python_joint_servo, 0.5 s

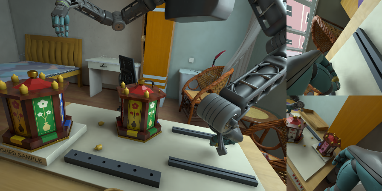R joints 35 49 -22 87 82 -80 -46, 571 -339 1146, 0 0 -100, 50 87 0, 63, tips 15 8 124, 23 86 125, 6 86 126, -10 40 66. L joints 3 42 -26 74 57 -110 147, 244 392 829, -27 -50 -82, 88 -48 0, 4, tips 15 -34 124, 16 -62 125, 7 -44 69, -10 -40 61. Torso joints 552. Base. Camera 727 579 1143, -57 -75 -34, -81 58 8
right.servo_j([0.620, 0.855, -0.388, 1.513, 1.432, -1.400, -0.809])
right.gripper.move(0.063)
right.move_thumb(0.015, 0.008, 0.124)
right.move_index(0.023, 0.086, 0.125)
right.move_middle(0.006, 0.086, 0.126)
right.move_ring(-0.010, 0.040, 0.066)
left.servo_j([0.044, 0.728, -0.458, 1.297, 0.998, -1.928, 2.567])
left.gripper.move(0.004)
left.move_thumb(0.015, -0.034, 0.124)
left.move_index(0.016, -0.062, 0.125)
left.move_middle(0.007, -0.044, 0.069)
left.move_ring(-0.010, -0.040, 0.061)
torso.move(0.552)
base.move(0.000, 0.000, 0.000)

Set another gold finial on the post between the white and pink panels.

right.servo_j([0.622, 0.854, -0.389, 1.514, 1.432, -1.401, -0.807])
left.servo_j([-0.042, 0.841, -0.459, 1.456, 1.110, -1.915, 2.642])
left.gripper.move(0.000)
left.move_thumb(0.016, -0.039, 0.122)
left.move_index(0.016, -0.058, 0.124)
left.move_middle(0.007, -0.044, 0.066)
left.move_ring(-0.010, -0.041, 0.059)
torso.move(0.551)
